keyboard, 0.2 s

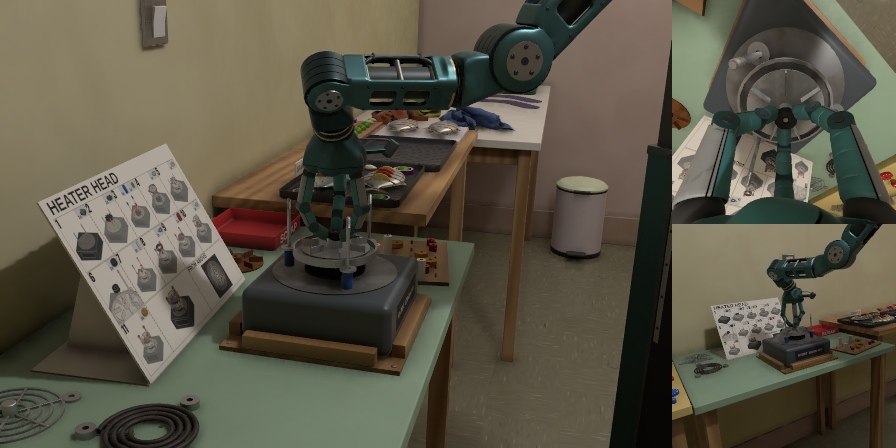R 2 360 1120, 1 100 0, -17 0 -99, 19, tips 0 -16 151, 17 10 152, -15 8 151. Base. Camera 517, 0 30 95, 100 -1 0

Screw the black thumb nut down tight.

> e13 z3
